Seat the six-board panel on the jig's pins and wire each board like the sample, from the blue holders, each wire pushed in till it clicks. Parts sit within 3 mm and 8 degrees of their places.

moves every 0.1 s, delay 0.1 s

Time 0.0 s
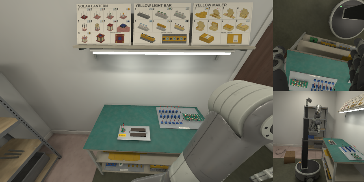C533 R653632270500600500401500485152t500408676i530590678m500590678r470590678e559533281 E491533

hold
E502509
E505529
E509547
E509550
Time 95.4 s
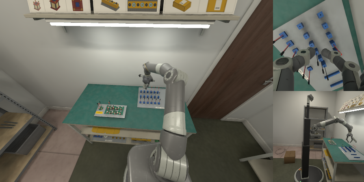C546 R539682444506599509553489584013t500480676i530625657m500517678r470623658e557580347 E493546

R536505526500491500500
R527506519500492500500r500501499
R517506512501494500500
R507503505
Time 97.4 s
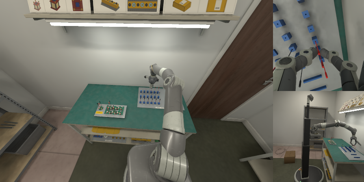C546 R552692453505599512542487590002t500487676i530618663m500513679r470624657e560593352 E493546

Rt500506496i500502498m500488494r500493506
R500501500t500510495i500498501m500482491
R500497500t500510495i500494504m500484492r500492506
R499493500t500510496i500492506m500486494r500492506
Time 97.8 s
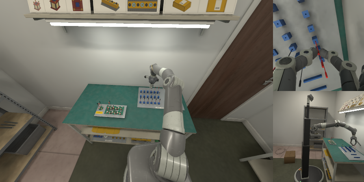C546 R552692453505599511542488590000t500487675i530616664m500511677r470618663e559594351 E493546

R499488499t500508497i500492505m500488495r500492506
R499486499t500505498i500492505m500493497r500492505
R500485500i500492505r500492505e502495498
R499484499500501500500i500492505r500492505
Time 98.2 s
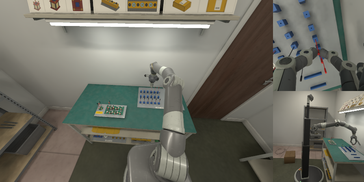C546 R552686453505599511542488590001t500487675i530606670m500511678r470608670e559591351 E493546

R496481497499504500500i500492504r500492505
R489479493499506500500
R474484484500508500500m500491497r500496502
R461492475500510500500t500507498i500497501m500489496r500497501
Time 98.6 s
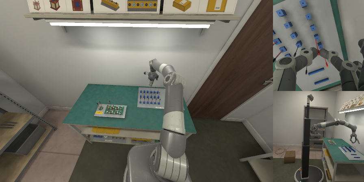C546 R546678449506599510550488586001t500487675i530598675m500511678r470600674e558583348 E493546

R455497471500510500500t500508497m500488495
R455500471499510500500t500509496m500486494r500497501e488478491
R455501471499511500500t500510496i500498501m500485493r500497501e487482492
R455500471499511500500t500511495m500483492r500497501
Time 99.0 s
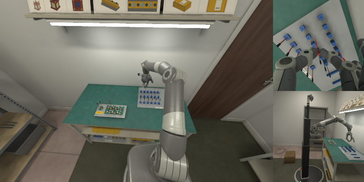C546 R526678437508599509564488576001t500487675i530596675m500511678r470597675e552572344 E493546

R454500471499510500500
R454500471500510501500
R454501471500510501500
R455500471499510500500e479491495
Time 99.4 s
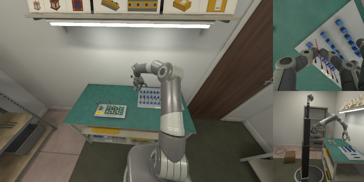C546 R506678425508599508575488565000t500488675i530595676m500511678r470595676e542565341 E493546

R454501471499510500500e479493496
R454500471500510500500e478493495
R455500471500510500500
R455501471499510501500
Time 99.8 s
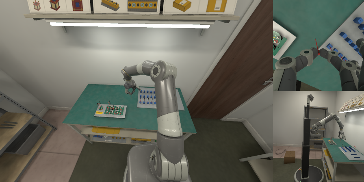C546 R485678412510599506584488552000t500488675i530595676m500511678r470595676e532562339 E493546

R454501471499510501500
R455500471500510500500
R455500471500510500500
R455501471500510500500e475503496
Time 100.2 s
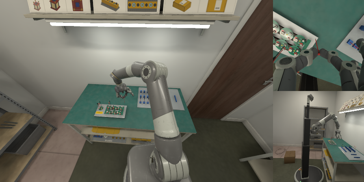C546 R467678401510599505591489540000t500488675i530595676m500511678r470595676e523561337 E493546

R457502473500510501500
R461503475500510501500
R472504482500509500500
R484507490500506500500
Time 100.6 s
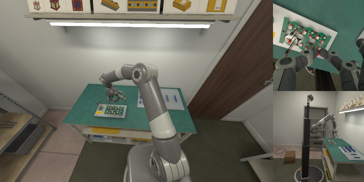C546 R448680389511599503596489524000t500488675i530595676m500511678r470595676e510563335 E493546

R494505497499503501500
Rt500509497m500486494
Rt500505498m500491496r500499501
R500500499t500504498m500493497r500501500
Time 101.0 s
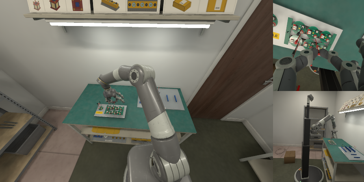C546 R446681388510599502597490521001t500487676i530595676m500511678r470595676e509564335 E493546

Ri500502499
R500503501m500492497r500502499
R499505502
R499507502
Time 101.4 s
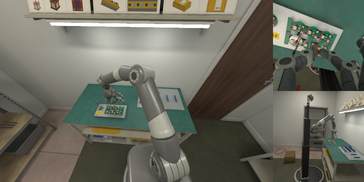C546 R446682388510599502597490521001t500487675i530596675m500511678r470596676e508565336 E493546

R500506501501500500500
R501506500
R500505499
R500503500
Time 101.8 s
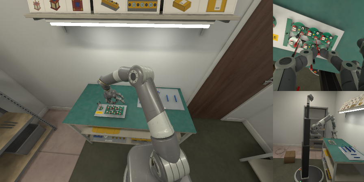C546 R446685388510599502597489521001t500487675i530596675m500511678r470597675e508566336 E493546

R500501500
hold
hold
R500502500t500508497i500503499m500488495r500502499
R500503500t500510496i500501500m500484493r500501500
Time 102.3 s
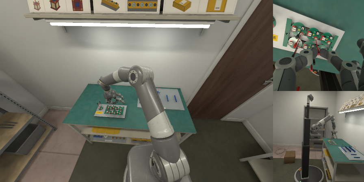C546 R446685388510599503597489521001t500487675i530596675m500511678r470597675e508566336 E493546

R501505500i500499500r500499500
R501508500t500512495i500497501m500481491r500498501
R501509500t500514494m500477489r500498501
R501510499t500516493m500474487
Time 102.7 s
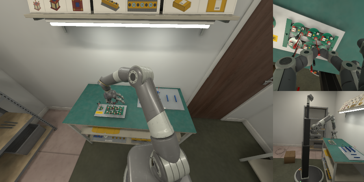C546 R446686389510599503597490521000t500488675i530596675m500511677r470596676e507567337 E493546

R501509499t500518492i500499501m500471485r500499501
Rt500520490m500468482
Rm500466481r500499500
Rt500520490
Rt500515493m500474487
R501505499t500505498m500491497r500501500
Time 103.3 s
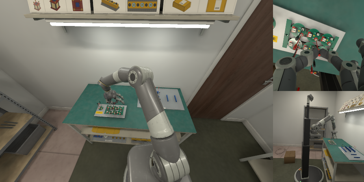C546 R446687389510599503597490521000t500489674i530595676m500511677r470595676e507567337 E493546

R501502499t500499500m500501500
R501500499t500498500m500502500
R501499499t500497500m500502500e503501502
R501497499t500497500m500502500
R501494500
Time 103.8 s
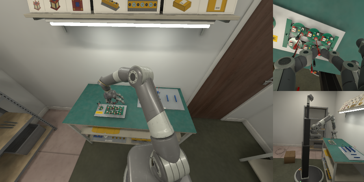C546 R446686388510599503597489521004t500486675i530595676m500514678r470596676e508567337 E493546

R500488500t500498500
R501483500t500499500
R504476501500495500500t500498500i500514493m500501500r500513493
R509471504500490499500t500498501i500517491m500502500r500517490
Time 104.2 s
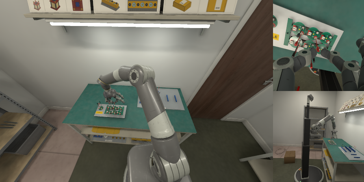C546 R447680388510599503597489522008t500484675i530595676m500515678r470596676e510562334 E493546

R525478510500486499500t500497501i500517490r500516490
R541489518499483500500i500514490r500515489e531489501
R550499522499483500500i500513490r500513490e535493504
R552505522500483500500i500510492r500510492e533496504
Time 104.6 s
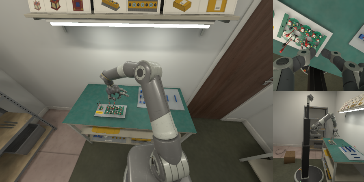C546 R460672394510599505589489544012t500481675i530616664m500517678r470616664e521557334 E493546

R550507521500483500500i500506495r500506495e532497503
R550506521500483500500i500503497e531499503
R551506522500483500500e531501503
R551506522500483500500e531503503
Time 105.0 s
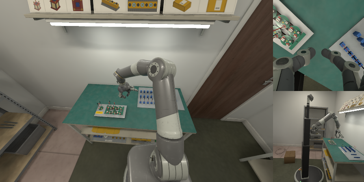C546 R482675403508599507574489566013t500481676i530624658m500517678r470624657e536557335 E493546

R550506521500483499500e531504503
R550507521500483499500
R550507521500483500500
R551507522500483500500
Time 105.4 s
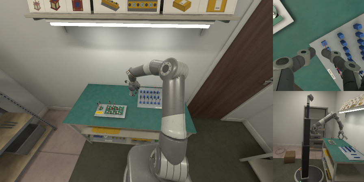C546 R505678413506599509554489584013t500481676i530624657m500517678r470624657e549559336 E493546

R551506522501483500500
R550506522501483500500e531513502
R550506521500483500500e531516503
R550506522500483500500e529517503
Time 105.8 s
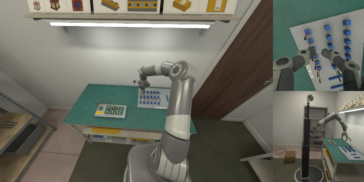C546 R527681422503599511530489595013t500481676i530624657m500517678r470624657e563565336 E493546

R548506521500483500500e526517503
R543507518501483500500e523517502
R531506513501485499500e517514501
R518505508500489499500
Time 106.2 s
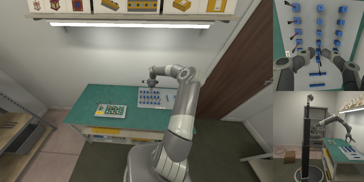C546 R547684430500599511504489599013t500481676i530624657m500517678r470624657e573572337 E493546

R508502504
R502501501501499500500
hold
R500500500500500500500
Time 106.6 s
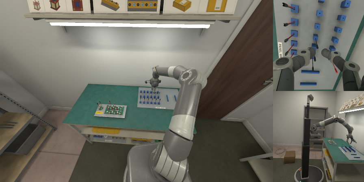C546 R551685432500599511496489599013t500481676i530624657m500517678r470624657e574574337 E493546

hold
hold
R500503499
R500507499
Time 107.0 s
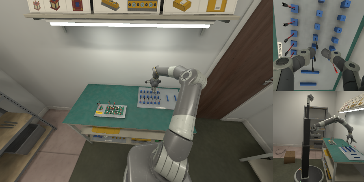C546 R550685432500599511496489599013t500481676i530624657m500517678r470624657e574574338 E493546

R500512500500499499500
R500514500
R499513500
R499510500t500503500m500497500
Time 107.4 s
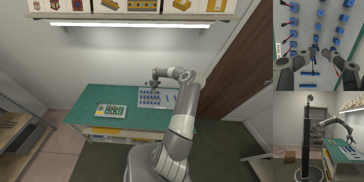C546 R551690432500599511495489599013t500481676i530624657m500517678r470624657e574577339 E493546

R500505500500501500500t500504500m500496500
R500501500500502500500t500504500
Rt500504500m500496500
Rt500504500m500496500
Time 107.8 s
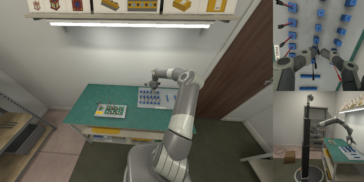C546 R550692432500599511497489599006t500484676i530624657m500514678r470624657e574577340 E493546

Rt500504500m500496500
Rt500502499i500500501m500497498
Rt500505497i500495504m500490495r500495504
Rt500509495i500493506m500484492r500493506
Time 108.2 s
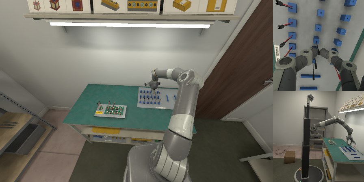C546 R550692432500599511497489599002t500486676i530625656m500512678r470624657e574577340 E493546

R500496500t500510495i500489509m500484493r500492506
R500492500i500493505r500492506
R500489499t500509496i500495503r500492506
R500487499i500498501r500492505
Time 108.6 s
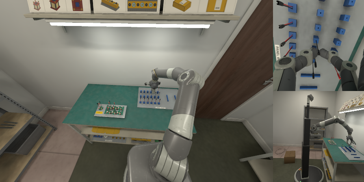C546 R550691432500599511497489599000t500487675i530611668m500511677r470616664e574576339 E493546

R500485500i500501499r500492505
R499484500500501500500r500492505
R495481498500505500500i500504497r500492505
R487479495500510500500r500492504
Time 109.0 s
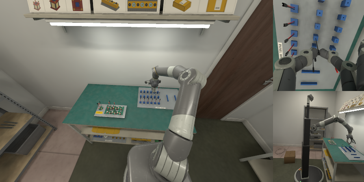C546 R550683431501599511499489599000t500487675i530603673m500511677r470605671e572571337 E493546

R472484489500514500500r500491504e487484495
R458492484500517500500
R451498482500517500500
R450500481500517500500
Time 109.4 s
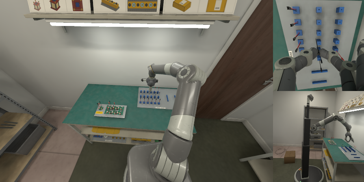C546 R536678426503599512521488597000t500487675i530602674m500511677r470596675e563564336 E493546

R451501480499517500500
R451500481500517501500e473493501
R450500481500517501500e474495501
R450501480499517500500e471496502
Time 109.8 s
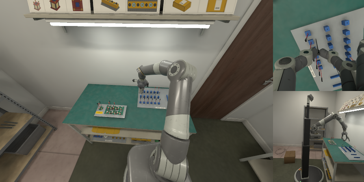C546 R514678418505599510546488588000t500487675i530602674m500511677r470595676e551560336 E493546

R450500481500517500500e469497502
R450500481500517500500e469498501
R451500480500517500500e469500501
R451501481500517501500
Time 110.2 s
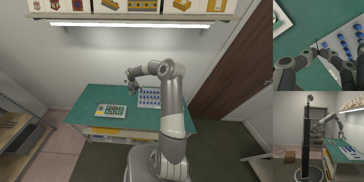C546 R492678410508599508568489573000t500487675i530602674m500511677r470595676e537559337 E493546

R451501481500517501500
R450500481500517500500
R450500481500517500500
R451501481500517500500e469509500
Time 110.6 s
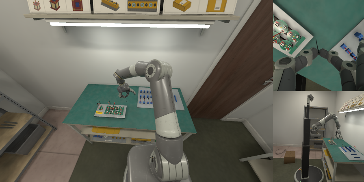C546 R469678401510599506585489552000t500487675i530602674m500511677r470595676e522561337 E493546

R454502482500517500500e471511501
R458503484500516501500
R469505488500514501500
R482507493500511500500
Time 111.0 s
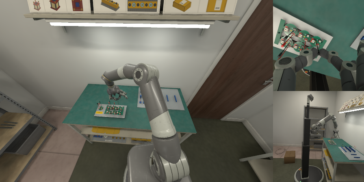C546 R452679395511599503594489531000t500487675i530602674m500511677r470595676e512565337 E493546

R493505498
R499502499500501501500
hold
hold
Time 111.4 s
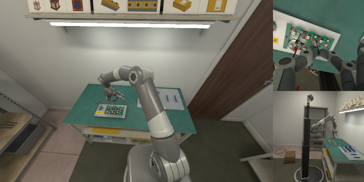C546 R447681393510599502597489521000t500487675i530602674m500511677r470595676e508567337 E493546

R500503502500500500500
R500505503
R500506502
R500505501
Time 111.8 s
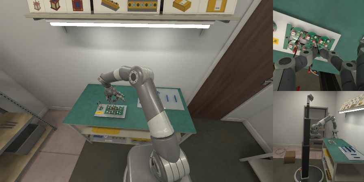C546 R447683394510599502597489521000t500487675i530602674m500511677r470595676e508568338 E493546

R500506500
R500506500
hold
hold
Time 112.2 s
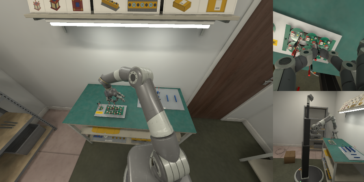C546 R447685394510599502597489521000t500487675i530602674m500511677r470595676e508569338 E493546

hold
R500502500t500515493i500507495m500476488r500502500
R500504500t500520490m500469483r500501500
R500505500i500507496
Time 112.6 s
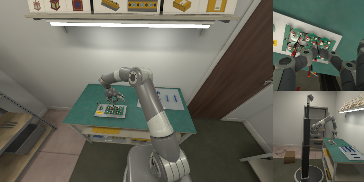C546 R447686394510599502597489521000t500487675i530602674m500510677r470597675e507569339 E493546

R500506500t500521490i500506496m500469483r500498501
R501507500t500520490
R501508500
R501508500
